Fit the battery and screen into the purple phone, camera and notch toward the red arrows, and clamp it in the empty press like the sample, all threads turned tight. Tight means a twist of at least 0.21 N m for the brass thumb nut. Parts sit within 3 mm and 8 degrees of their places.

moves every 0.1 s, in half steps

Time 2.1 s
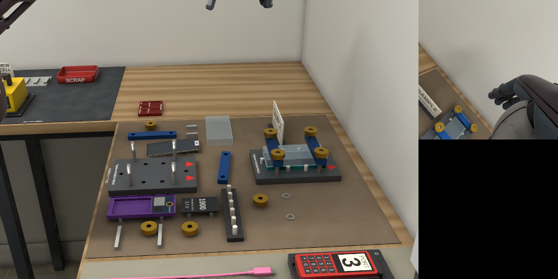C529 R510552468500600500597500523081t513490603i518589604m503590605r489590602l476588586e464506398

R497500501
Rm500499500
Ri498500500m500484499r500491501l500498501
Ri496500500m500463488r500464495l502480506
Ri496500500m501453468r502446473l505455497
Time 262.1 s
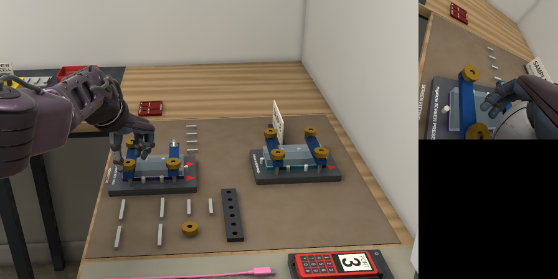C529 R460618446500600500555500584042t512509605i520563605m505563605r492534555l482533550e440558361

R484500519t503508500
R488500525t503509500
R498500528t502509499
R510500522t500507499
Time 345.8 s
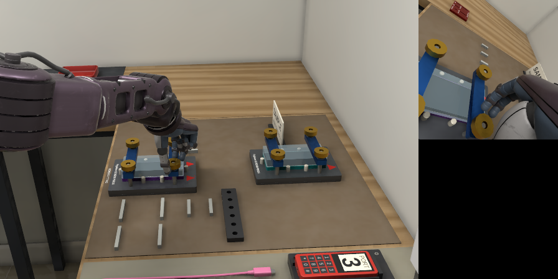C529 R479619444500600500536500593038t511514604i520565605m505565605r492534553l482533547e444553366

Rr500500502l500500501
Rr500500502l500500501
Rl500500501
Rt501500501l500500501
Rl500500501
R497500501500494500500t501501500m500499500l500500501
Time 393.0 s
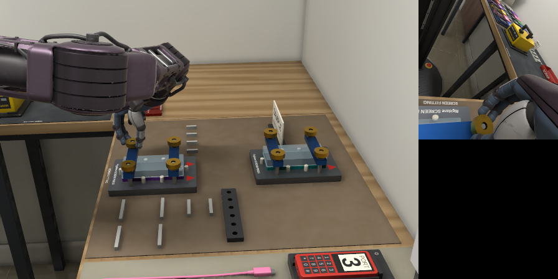C529 R457619465500600500420500560021t512522605i520555605m505556605r491534555l482533550e460557393

R497500501500506500500t504533486i497483494m499485493
R497498501498526499500t504531486l501500498
R497498501498546499500i497483494m500484493r500500498l501500498
R497498501500560500500t506531486r500500498e485486460
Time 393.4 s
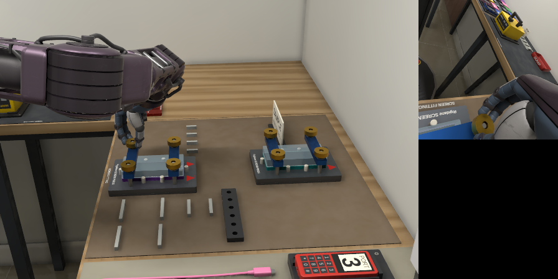C529 R457619465500600499433500574018t509524604i520554605m505556605r492533552l483533547e459556390

R496498503500554500500r500500498l500500498
R498498504501534498500
Rt512531486r500500498l500500498
hold
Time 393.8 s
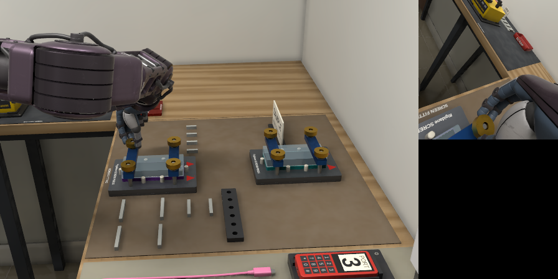C529 R457619465500600500449500586017t506524604i521553605m506556605r492533550l482533545e457554385

Rt514531486r500501498l500501498
Rt513529489i497487495m498485494r500500499
Rt506514496i499494498m499493497l501500500
Rt499500500i500501500m501500500r500499501l500499501
R499498502t500498500i500503500m501503500r500500501
Rt500496500i500504500m501505500
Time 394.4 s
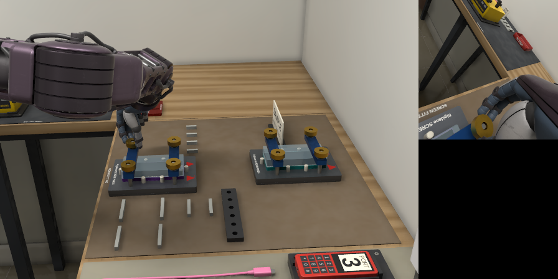C529 R457619465500600500449500586022t505521604i521555605m506558605r492533550l482533545e457554385

Rt503491500i500509500m500509500r500500502l500500501
Rt505492500i499508500m499506500r500500503l500500502
Rt505496500i499505500m499502500l501500503
Rt504500500r500500502l501500502
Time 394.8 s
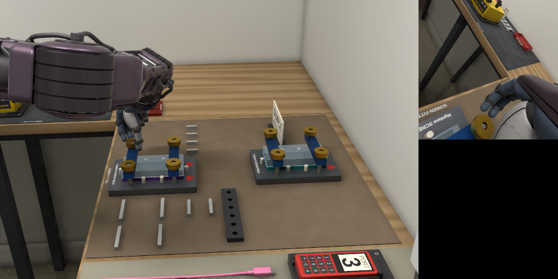C529 R457619465500600500449500586037t510514604i520563605m505564605r492533553l482532547e457554385

R500500500500470500500r500500502
R500500500500428500500t502503500i500498500m500498500r500501503l500500503
R499500502500424500500t501505500i500495500m500495500
R496500503500454500500
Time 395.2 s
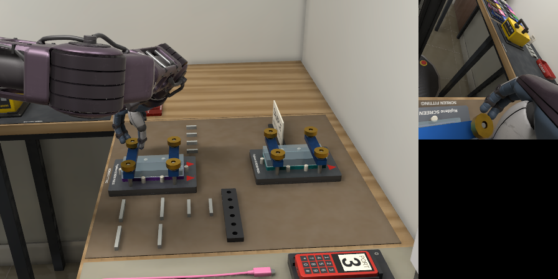C529 R457619465500600500422500562030t512518604i520560605m505560605r492534555l482532550e460557391

Rt500504500i500495500m500495500
R498498499500498500500t500504500i500495500m500495500
Ri500495500m500495500
Rt500504500i500497500m500500499
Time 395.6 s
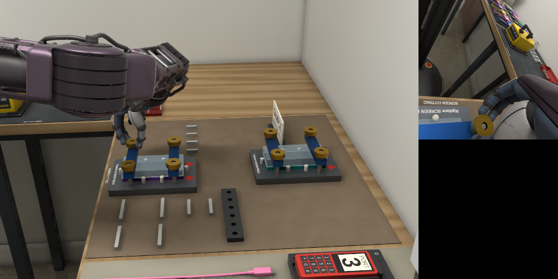C529 R457619465500600500420500560023t512521604i520556606m505557606r492534556l482532550e460557392

Rt501507499i499496499m500496498r500500499l500500499
Rt502519494i498491497m499490496r500500497l500500498
Rt503525490i498487495m499486494l501500498
Rt502520493i498489496m500489496l501500498
R497498501500516500500t502521493i498487496m500488496r500500498l501500498e497488488
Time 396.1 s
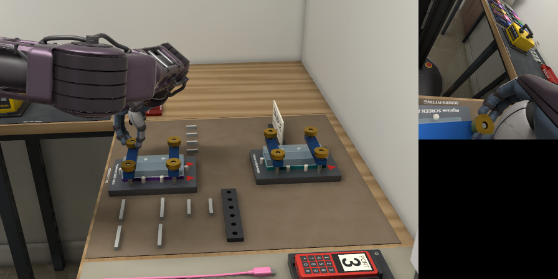C529 R457619465500600500420500560020t512523604i520555605m505556605r492534553l482532548e460557392

R497498501500540500500r500500498
R497498501500556500500r500500498l500500498
R497498501500562500500t504523492m500488495r500500498l500500498
R498498504500562500500t507526490i498486495m499486494r500500498
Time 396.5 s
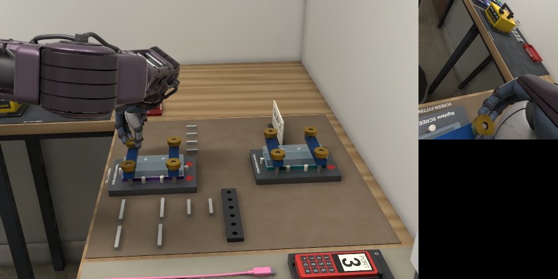C529 R457619465500600500442500581019t508523604i520554605m506556605r492534551l483532546e458555387

R499500502498562499500t510529488i498486495m499484493r500500498l500501498
R499500502498562499500t512530487i497486495m499483493r500500498
R499498502500562500500t514530487
R499498502500548500500t517530487m498483492r499501499l500501499e493480490
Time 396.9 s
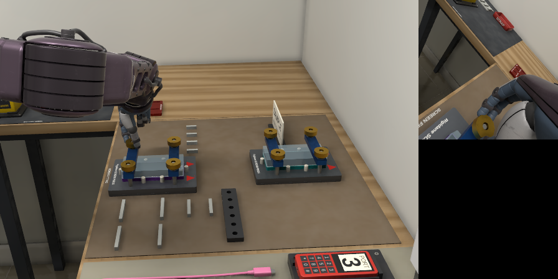C529 R457619465500600499478501598017t504524603i520552605m507556605r492534548l482533544e455552382

hold
R505500504500508500500
hold
Rt513530486m500481491r500501499l500501499
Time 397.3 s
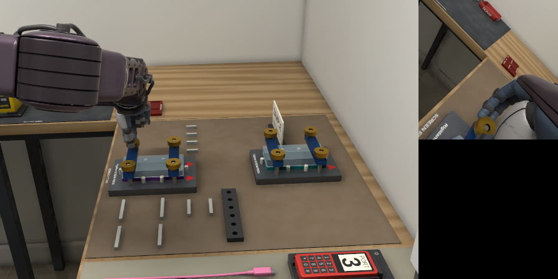C529 R456619465500600500488500599017t508524604i519551604m504557606r491535548l482534543e455550381

Rt509521493i499493497m500487495l500501500
Rt502505499i500498499m500497499r500499500l500500501
Rt499499500i500501500m499502500r500499501l500499500
Rt500497500i500504500m499504500l500499500
Rt500494500i500507501m499506500r500500501l500499501
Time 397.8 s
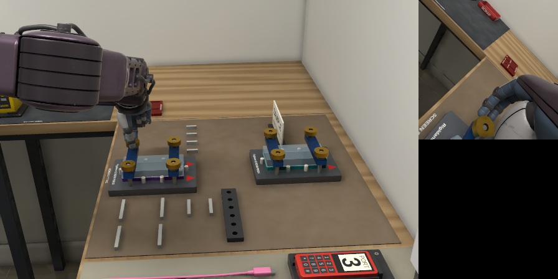C529 R457619465500600500489500599023t509521604i520553605m505559606r491534548l481534543e455550381

Rt502491500i500511501m500507500r500500503
Rt503493500i499511500m500504499r500499503l501499504
Rt503497501i499506500r500499503
Ri500501500m501499500r500500504
